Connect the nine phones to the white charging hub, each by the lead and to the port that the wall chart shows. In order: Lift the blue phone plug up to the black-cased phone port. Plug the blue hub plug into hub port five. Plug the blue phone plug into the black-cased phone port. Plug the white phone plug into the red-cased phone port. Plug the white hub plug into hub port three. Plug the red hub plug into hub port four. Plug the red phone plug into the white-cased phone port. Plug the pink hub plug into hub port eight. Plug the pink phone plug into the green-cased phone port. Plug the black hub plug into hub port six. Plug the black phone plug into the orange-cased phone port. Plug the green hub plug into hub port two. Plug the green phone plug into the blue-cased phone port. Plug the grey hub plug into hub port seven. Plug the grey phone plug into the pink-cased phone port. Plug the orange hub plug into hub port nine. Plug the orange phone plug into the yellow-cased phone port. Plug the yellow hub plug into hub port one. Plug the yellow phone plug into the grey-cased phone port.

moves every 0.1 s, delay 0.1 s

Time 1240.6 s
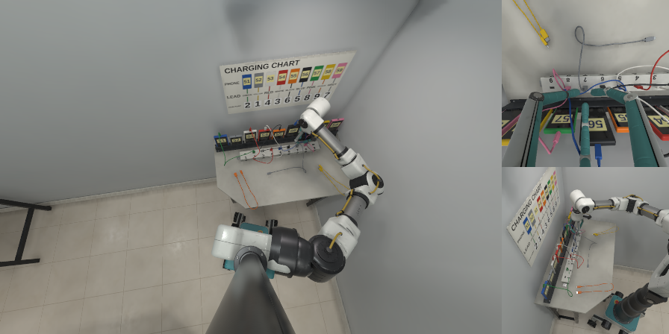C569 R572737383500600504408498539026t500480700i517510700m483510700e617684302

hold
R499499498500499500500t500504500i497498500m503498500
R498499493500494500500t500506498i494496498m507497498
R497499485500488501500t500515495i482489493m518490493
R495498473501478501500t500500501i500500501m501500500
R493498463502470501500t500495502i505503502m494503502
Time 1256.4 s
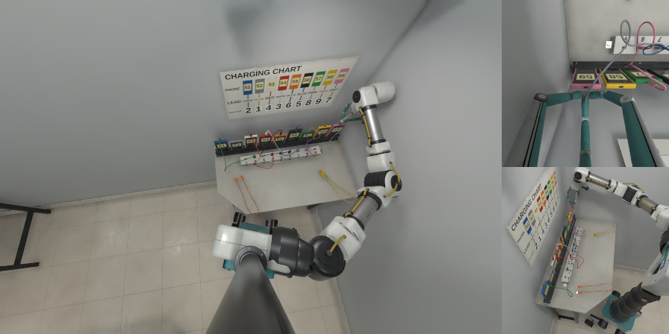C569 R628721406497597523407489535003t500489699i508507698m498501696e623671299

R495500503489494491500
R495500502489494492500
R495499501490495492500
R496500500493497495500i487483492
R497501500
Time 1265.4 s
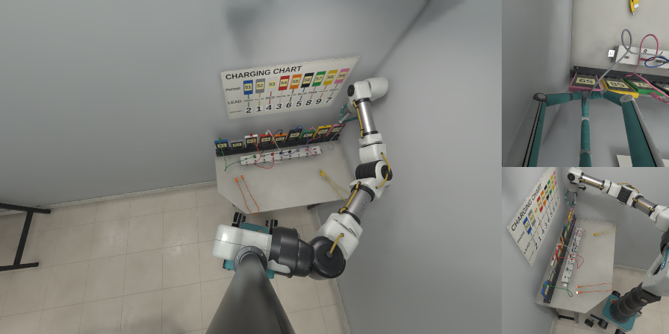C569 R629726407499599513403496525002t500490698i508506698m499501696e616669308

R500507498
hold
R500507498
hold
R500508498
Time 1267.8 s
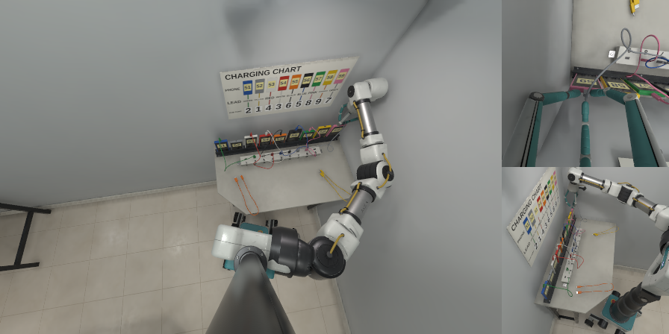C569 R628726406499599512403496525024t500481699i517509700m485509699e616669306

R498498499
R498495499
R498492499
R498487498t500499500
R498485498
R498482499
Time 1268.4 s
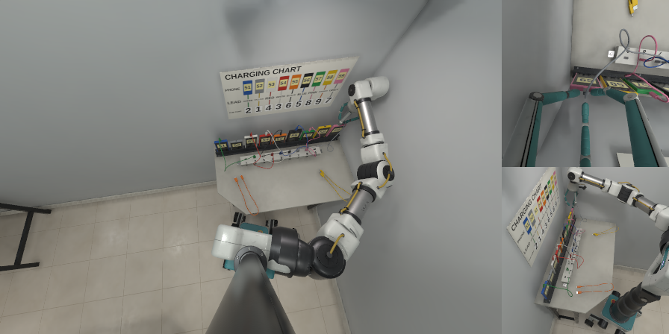C569 R628723406499599512403496525026t500480699i517509700m484510699e616668306

R498480500
R498475501
R498470501
R498467500
R499468499
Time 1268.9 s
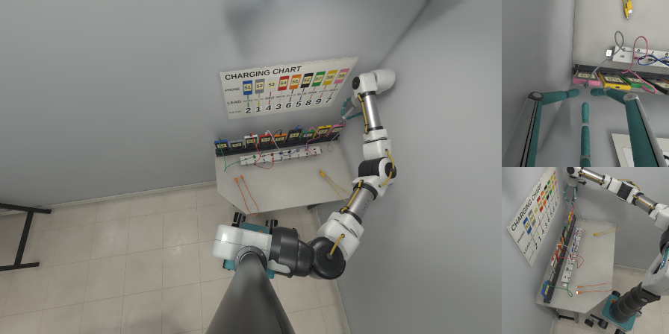C569 R628714407499599512403496525026t500480699i517509700m484510699e615664308

R499478498
hold
R498496499
hold
R498498499
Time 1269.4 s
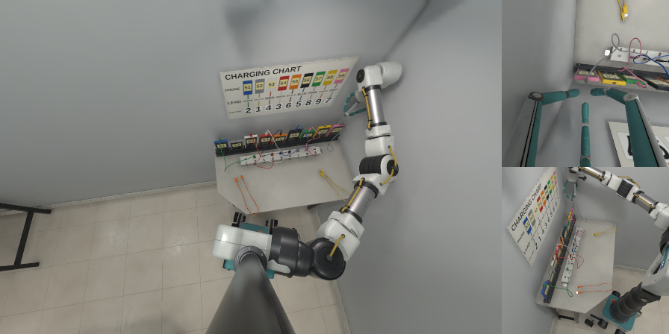C569 R628708406499599512403496525026t500480699i517509700m484510699e615660309

R497498497t500502500i499500500m501500500
R492498492t500504499i493497498m505497499
R485497484500501501500t500501500i499500500m501499500
R473496471499502501500
R463494459499503501500m498501501e528513470
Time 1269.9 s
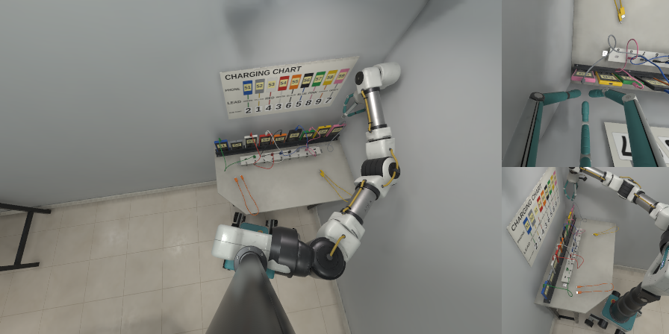C569 R625707404498599512404495526020t500483699i514508699m486508699e617661307

R454494451499503501500e532506464
R449494447499503501500e532496462
R443499446e526495467
R438502447498500502500e519499473
R433506448498498502500e513502480
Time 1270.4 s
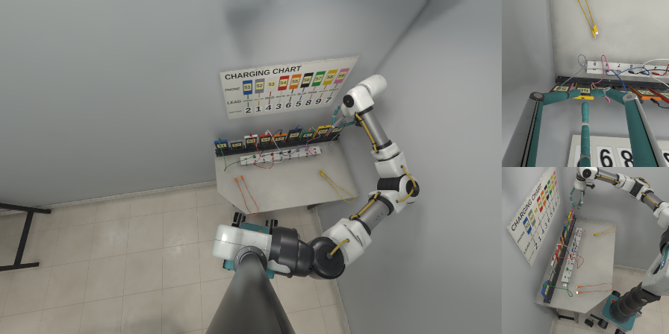C569 R605706383499599512405496530023t500482699i515509700m485509700e629663292

R431507449498497501500
R429509448498497501500
R429508448499497501500
R429508449499497501500
R429509450499496501500e497498505
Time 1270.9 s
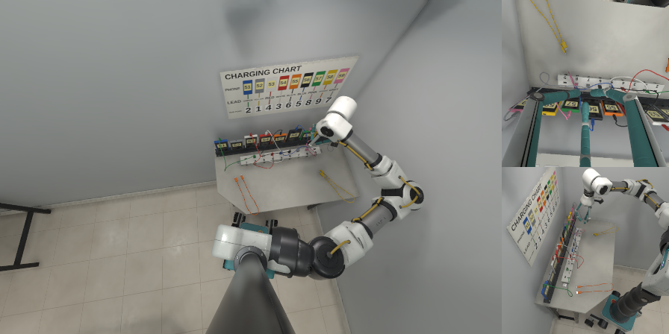C569 R576709362498599511404495526023t500482699i515509700m485509700e633665287

R429513454499496501500e493496512
R429516459499496501500e488499519
R429522466500496501500
R429526473500496501500
R429530476500496501500
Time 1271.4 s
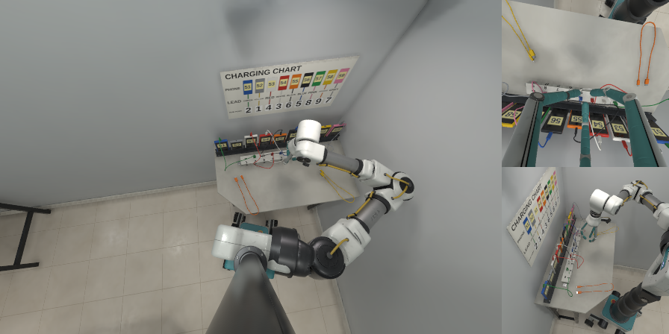C569 R546716344497599511402495521023t500482699i515509700m485509700e628666294

R429530477500496501500
R429531477501496501500
R430530478
R430531478501497501500
R432530480502497501500
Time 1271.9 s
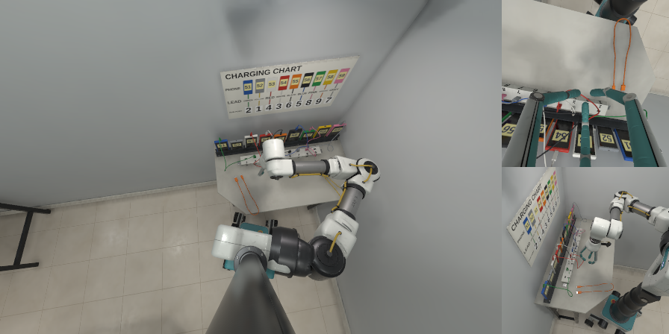C569 R516730334496599512401494516023t500482699i515509700m485509700e609676311

R438531485502496502500
R446532492502496502500
R454533499502497502500
R460533505502497501500
R464533508502497501500
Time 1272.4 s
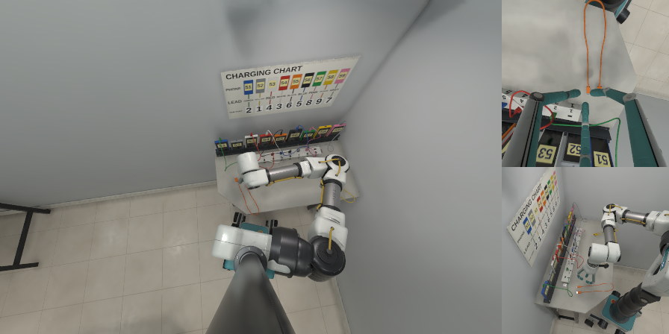C569 R493744330494599514401493511023t500482699i515509700m484509700e588687320

R467531509502497501500
R473526507
R480518504502499501500
R489509502
R495503500
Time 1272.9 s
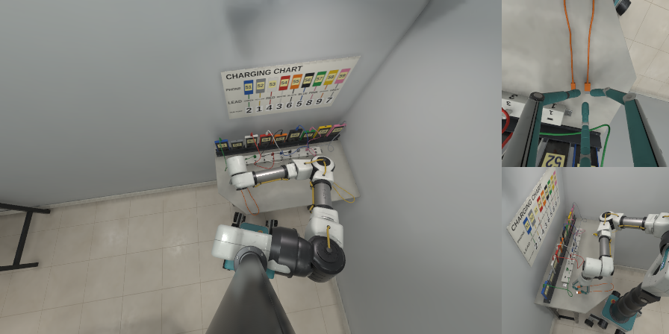C569 R481756334493599516401492507023t500482699i515509700m484509700e577694321

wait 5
R499500500
hold
hold
hold
R499508499
R498516499
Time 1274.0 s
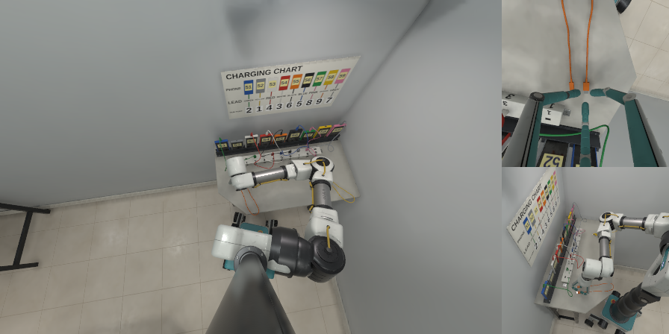C569 R481756334492598516401491507023t500482699i515509700m484509700e577694321

R498525498499501500500
R498526498
R498522498
R499516499
R498510499
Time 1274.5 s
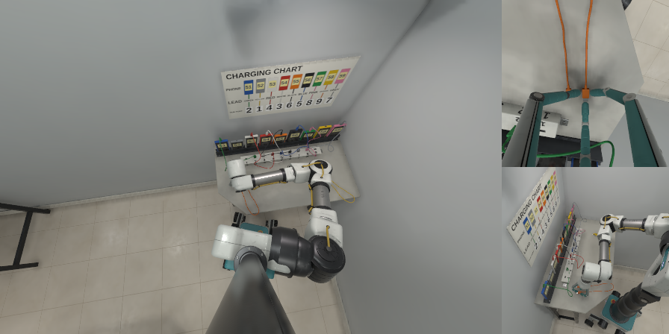C569 R480765334493599515401491508023t500482699i515509700m484509700e577699319

R499506499
R499503499
hold
hold
Rt500504500i496498500
hold
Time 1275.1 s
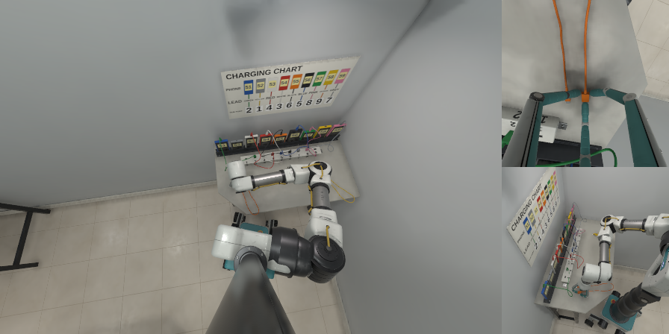C569 R480768334492598516401491508023t500482699i515509699m484509699e577700319

Rt500504500i496497500
Rt500501499i498498499m504498499
Rt500505498i493495497m509495497
Rt500509497i488493495m514493495
Rm513493496
Rm510494497
R500500499i489492496m507496499
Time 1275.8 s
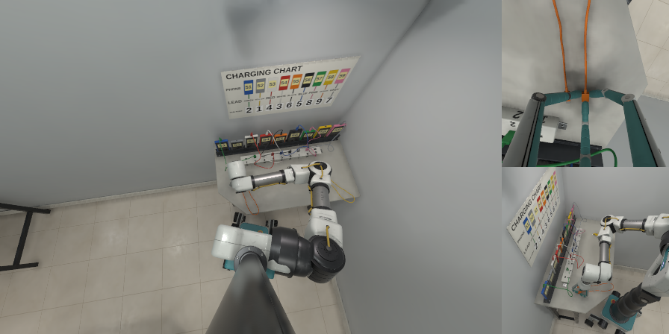C569 R480768334492598516401491508015t500486699i512508699m488507697e577700318

R500496499
R500489499
R499479499
R499477499
R498483499i490491495
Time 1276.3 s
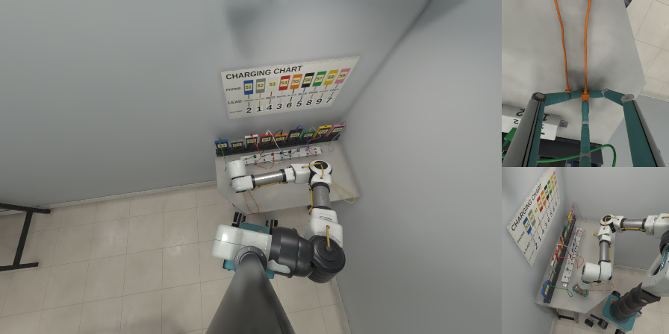C569 R480765334492599515401491508014t500486699i511508699m488507699e577699319

hold
hold
Ri491490496
hold
R502498501502502500500
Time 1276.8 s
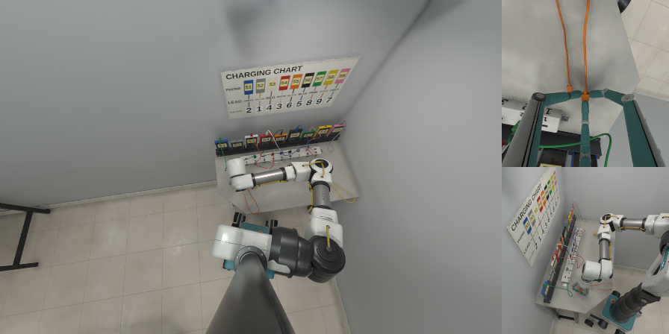C569 R480761334492599515401491508014t500486699i511507699m488506699e577697320

R507496505504505501500
R514492511508509502500
R521489517512512504500
R523489523514514504500
R519493528514513504500e521499492
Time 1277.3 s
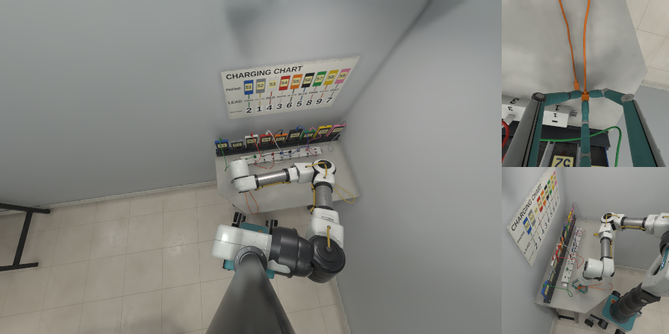C569 R484759338492597524402488516014t500486699i512507699m489506698e581697318

R512497532512511503500
R506501534511508502500t500509497i491489495m505496498
R504503533510507502500i488493496m509495497
R503505529509506501500
R502505522507504501500
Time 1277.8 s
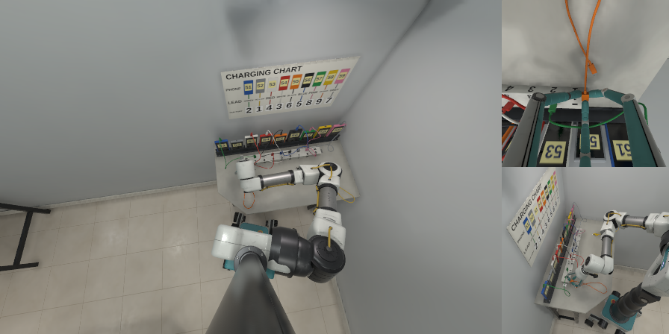C569 R490757352492591542406479528014t500486699i512507699m489506699e586698316

R500506513
R499507507
R498506503
R498504502
hold
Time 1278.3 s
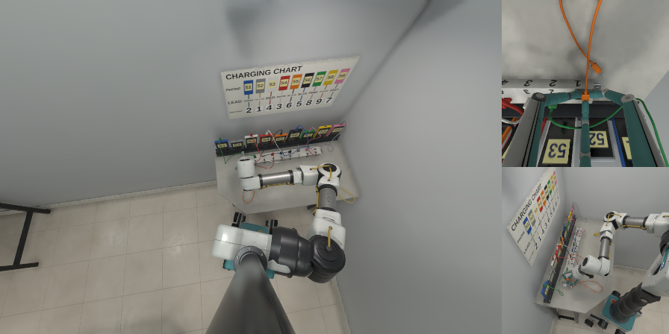C569 R491760359493588547408476530014t500487698i511508699m489507699e586699316

hold
hold
R499499500
hold
hold
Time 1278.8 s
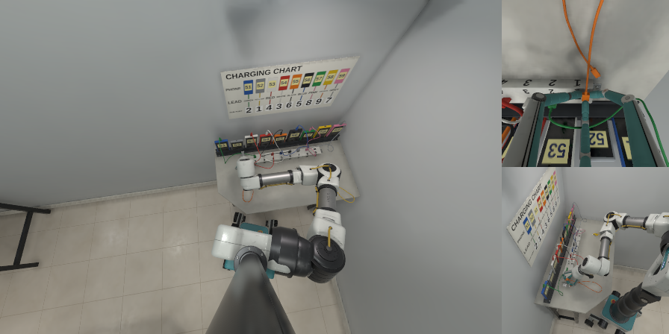C569 R491760360493588547408476530014t500487698i511509699m488507699e586699316

hold
hold
R499500499t500507498i490492496
Rt500504499i494494497m505497497
Rt500497501i501498500m499501500
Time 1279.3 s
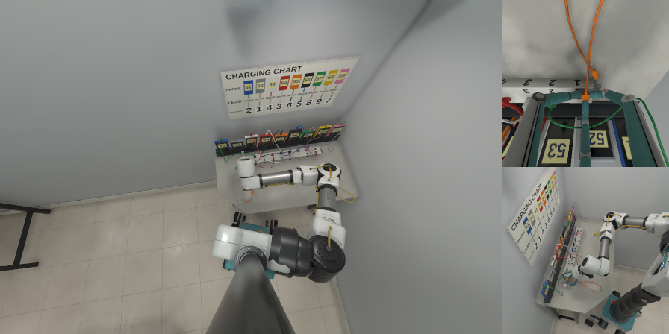C569 R491760360493588547408476530014t500487698i511509699m488507699e586699316

Rt500494501i506501500m495503500
Rt500493501i506501500m494503501
Rt500493502i506501501
Rt500493502i506501501m498501501
R500500497t500493502
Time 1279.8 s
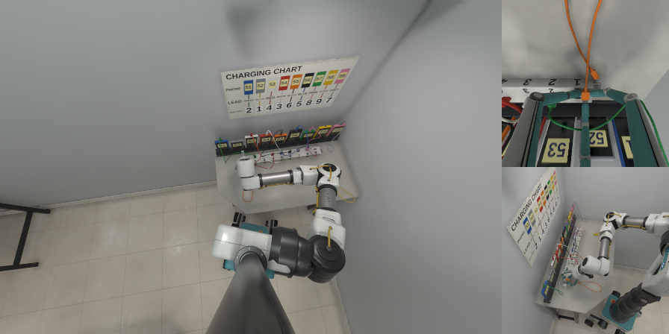C569 R491759360493588547408476530023t500483698i515510699m483510699e586699316

R500500495501500500500t500493502i505501501
R501500491506500501500
R501500487512500502500i503500501
R502501484517500503500
R501501483519500503500
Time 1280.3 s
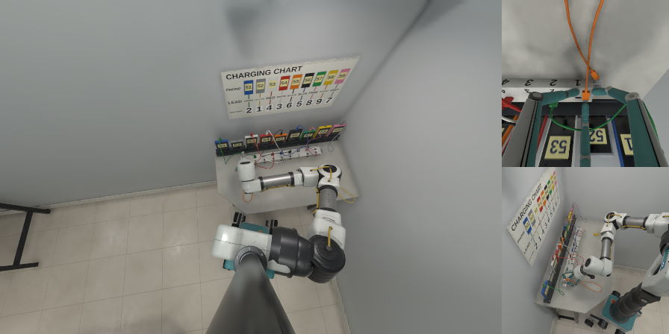C569 R491759358492585553408474529029t500479700i519511700m482510700e587701314

R501501484519500503500t500499500i499500500
R501499486518500503500t500503499i497500500
R500499490512500502500t500504499
R499499495
hold
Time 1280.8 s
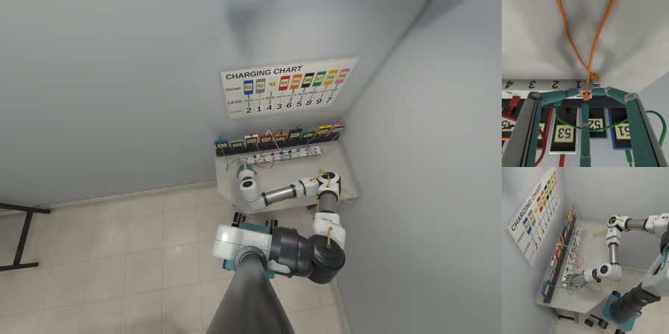C569 R492758353489567573409463520028t500479700i518510700m482510700e589708308

hold
hold
hold
hold
hold
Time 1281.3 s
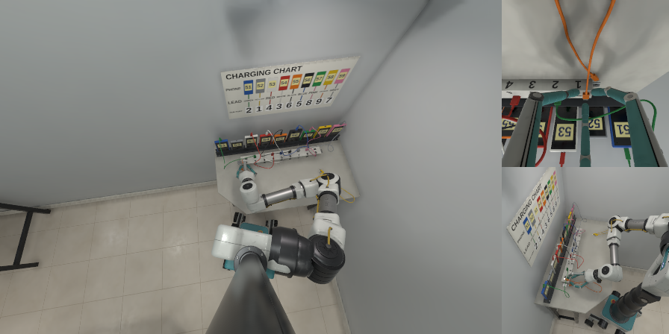C569 R492758353489567573409463520028t500480700i518510700m482510700e589708308

hold
hold
hold
hold
R498500498502500500500t500505500i495497500m505497500e500499501
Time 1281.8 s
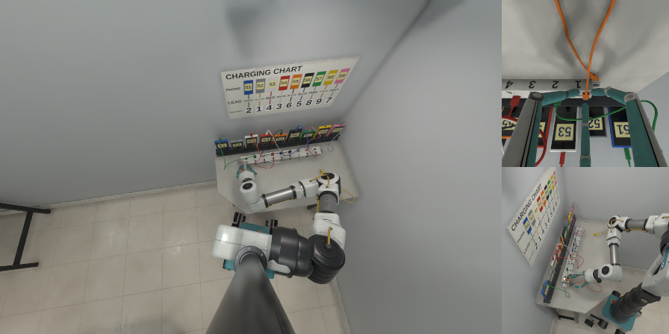C569 R492758353489567573409463520028t500480700i518510700m482510700e589708308

R498502497504501500500e499502499
R498504496506502500500t500501499i498499499m502499499e497506497
R498506495508502501500t500509497i489493496m511494496e496509494
R498507495509502501500t500502500i499499500m501499500
R498507495509502501500t500506498i491495497m509495497
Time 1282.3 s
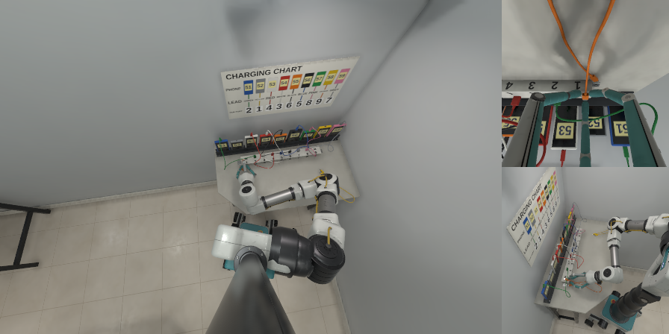C569 R491759353490561578410461519007t500489698i508504698m492505698e588711307

R498506497t500497502i504503502m496502502
R499506499
R499505500
R499504500
hold
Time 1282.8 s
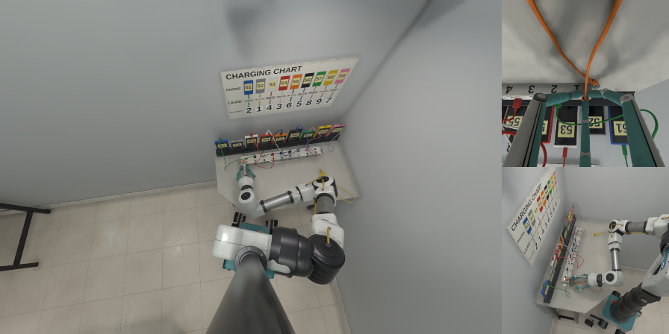C569 R491762352491556582411459518014t500486700i511507700m489506700e587713305

hold
hold
Rt500504500i497498500m503499500
Rt500506500i495497500m505497500
Rt500506500
Rt500506500i495497500m505497500
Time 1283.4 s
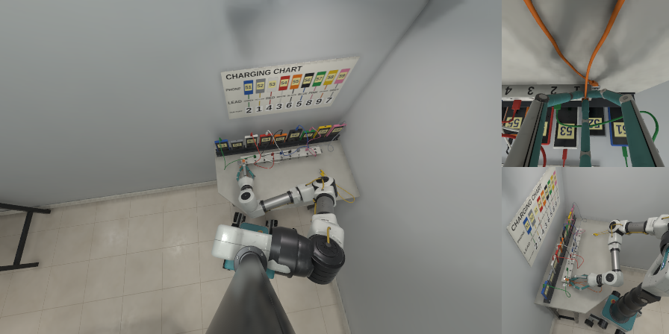C569 R491762352490556582411459518008t500490700i509505700m491505700e587713305

Rt500506500i495497500m505497500
Rt500507499i495496499m506497499
Rt500508499i494496499m507496499
R499500499t500504498i497497498m508495498
Rt500506498i495496498m506496498
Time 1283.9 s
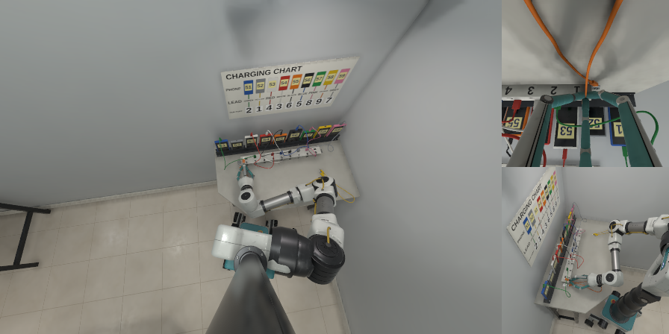C569 R491762352490556582411459518002t500494701i506505701m493505701e587713305

R499498498t500511496i489493496m511493495
R499496497t500515494i484490493m516490492
R500491495495500500500t500515494i484489493m517489492
R500487494490500499500
R500483493482501498500
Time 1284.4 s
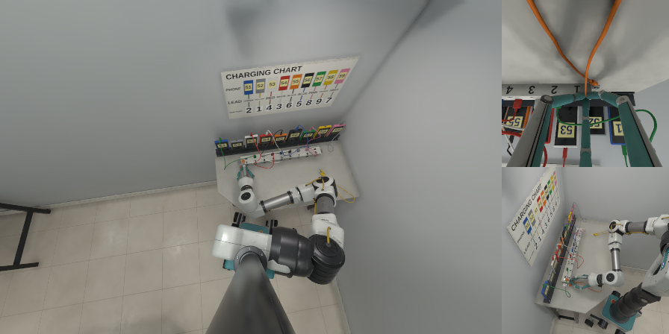C569 R491761351490557581411459518000t500495701i506505701m495504701e587713305

R500481493478501497500e500484513
R500482493477500497500
R500484494480500497500
R499490495487500498500
R498494497493500499500
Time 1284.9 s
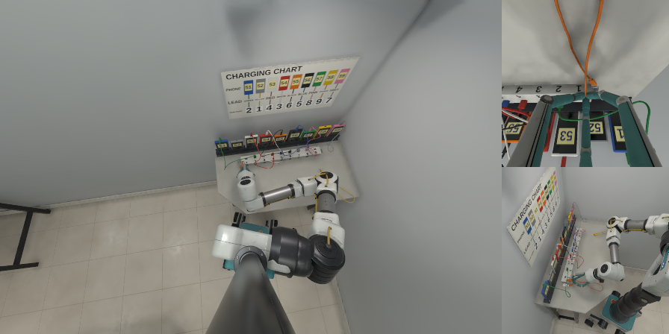C569 R492756348493578562409469529000t500495701i506505701m496504701e587708309

hold
R499499499
hold
R500498498t500516494i482489492m516489492
R506492491494500499500t500517493i481488491m517488491
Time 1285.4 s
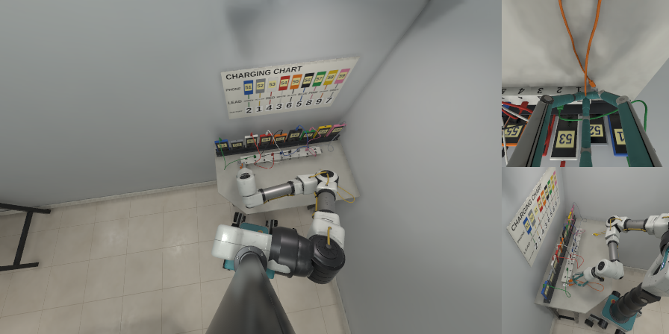C569 R492755347493582557409472531000t500495701i506505701m496504701e586707310

R512485482486501498500t500518493m518488491
R519478474479501498500
R524476470475501497500e518476507
R534477472476501497500e533456509
R543480477479501497500e546449504
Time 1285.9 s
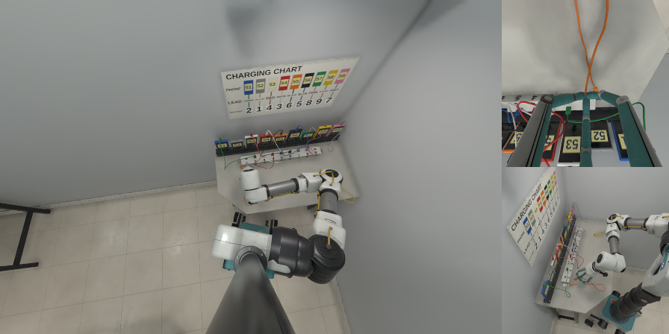C569 R498750338495592539409480536000t500495701i506505701m497504700e590703311

R555486484484501498500e557456487
R563491489487501498500
R563494493490500499500e558484461
R558495496491500499500e543516452
R555497497492500499500e526548443
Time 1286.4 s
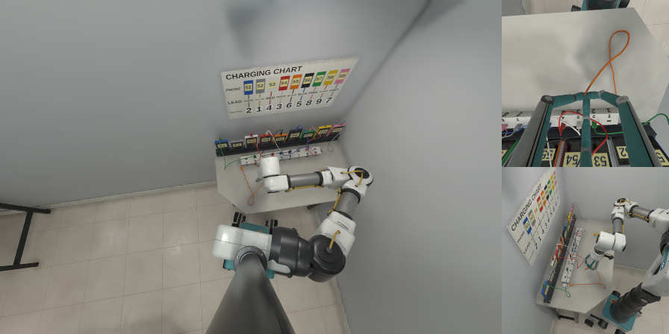C569 R522745330498599516409492541000t500496701i506504701m497504700e612687305

R557498497493500498500e521548442
R561499498494500498500e533510449
R565498501496500498500e547469455
R567498503497500499500e550455454
R569498503497501499500e544460450
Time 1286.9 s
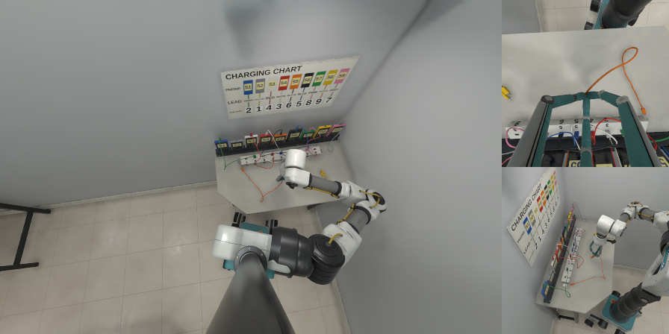C569 R547744329499600506409497541000t500496701i506504701m497504700e626695284

R569499502e535467449
R569498503498500499500
R569498503498500499500
R568498504497500499500
R566499506
